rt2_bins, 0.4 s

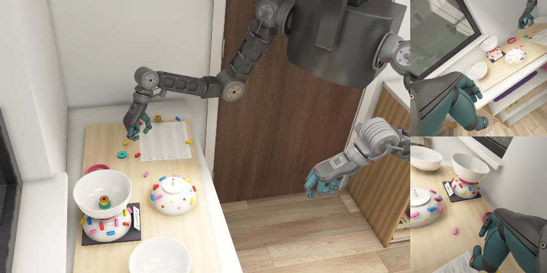R 526 -455 135, -16 16 -97, 98 -10 -18, 12, tips 18 28 107, 18 66 108, 6 44 74, -10 41 66. L 518 242 313, 0 0 -100, -77 64 0, 40, tips 15 -19 125, 23 -74 125, 6 -74 125, -10 -40 66. Base. Camera 1408 492 1183, -62 -46 -63, -62 78 4

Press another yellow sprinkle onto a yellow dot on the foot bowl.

0 112 109 150 98 100 74 223 128 128 128 128 128 128 128 128 128 128 128 128 128 128 128 128 128 128 149 128 128 128 128 128 128 128 128 128 128 128 128 128 128 128
